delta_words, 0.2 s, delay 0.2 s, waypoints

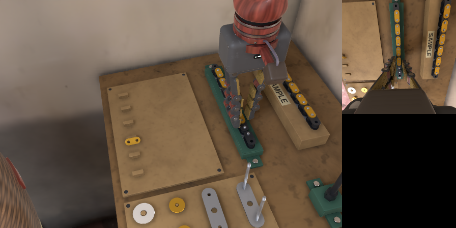R 103 466 396, 0 100 1, 98 0 22, 19. Base. Camera 1281, -4 76 65, 100 6 0

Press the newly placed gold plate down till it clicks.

R up 2 tipaway 0 close 10 B500500500
